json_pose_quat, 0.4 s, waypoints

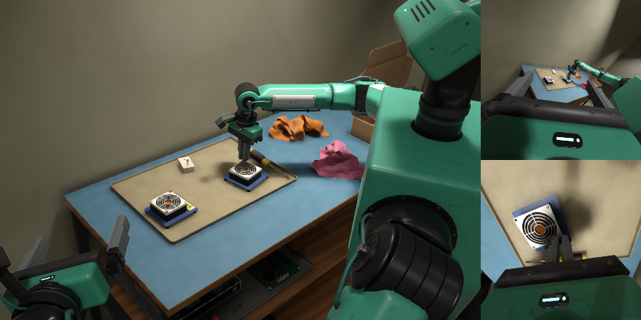R 517 -477 64, -1 0 -100, 88 -48 -1, 7. L 499 350 415, 35 -93 -7, -88 -35 33, 110. Base. Camera 163 742 853, 24 -81 -53, -95 -32 5
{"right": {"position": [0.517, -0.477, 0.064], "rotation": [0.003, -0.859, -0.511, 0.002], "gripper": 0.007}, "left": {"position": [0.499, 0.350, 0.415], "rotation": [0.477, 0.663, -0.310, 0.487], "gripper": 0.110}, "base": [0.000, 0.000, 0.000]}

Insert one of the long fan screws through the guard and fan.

{"right": {"position": [0.517, -0.477, 0.059], "gripper": 0.000}, "left": {"rotation": [0.477, 0.662, -0.310, 0.487]}}
